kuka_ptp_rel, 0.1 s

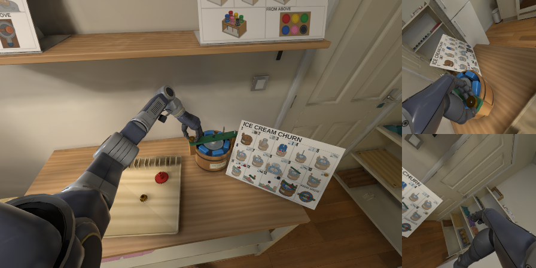R joints 105 84 -58 139 58 -85 42, 357 -402 1279, 26 -33 -91, 89 -29 36, 96, tips 15 -12 123, 21 106 124, 4 106 125, -13 107 122, -28 104 102. L joints 24 70 -50 30 84 -90 -89, 621 213 1049, 0 0 -100, -4 100 0, 23, tips 13 -27 125, 24 -65 126, 6 -64 125, -10 -43 56, -22 -41 51. Torso joints 732. Base. Camera 114 22 1598, 69 20 -69, 28 -96 0

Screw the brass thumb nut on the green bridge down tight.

L: PTP_REL {A1 -0.04, A2 0.02, A3 0.01, A4 -0.07, A5 -0.01, A6 0.01, A7 -0.03}
L: GRIP(26.3)
L: SET_thumb({thumb_x -0.1, thumb_y 1.6, thumb_z 0.2})
L: SET_index({index_x 0.0, index_y -2.3, index_z -0.1})
L: SET_middle({middle_x 0.0, middle_y -2.1, middle_z 0.1})
